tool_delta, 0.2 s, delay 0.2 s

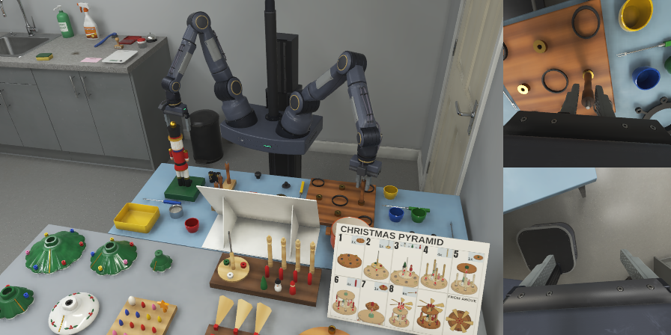R -424 1011 1821, 0 100 0, -89 0 45, 110. L 375 1038 1312, -1 100 1, 83 1 -55, 26. Base. Camera 1902, -4 58 82, 100 6 0

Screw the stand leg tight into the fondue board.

R500500500500500500500 L500500500499500397500
